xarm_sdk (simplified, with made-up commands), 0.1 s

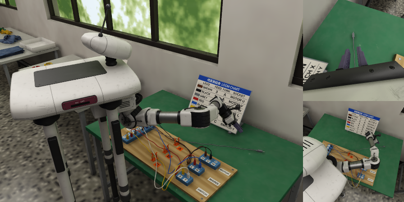R 875 -122 141, 49 -47 -73, -57 -81 13, 21. Base. Camera -97 -1136 1080, 33 82 -48, 92 -40 -5
arm.set_servo_cartesian([875.1, -121.6, 141.4, 169.8, -42.0, -28.4])
arm.set_gripper_position(159)
base.move(0.0, 0.0, 0.0)

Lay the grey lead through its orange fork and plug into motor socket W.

arm.set_servo_cartesian([901.0, -144.8, 126.0, 176.2, -44.3, -37.8])
base.move(-0.1, 0.2, 0.0)
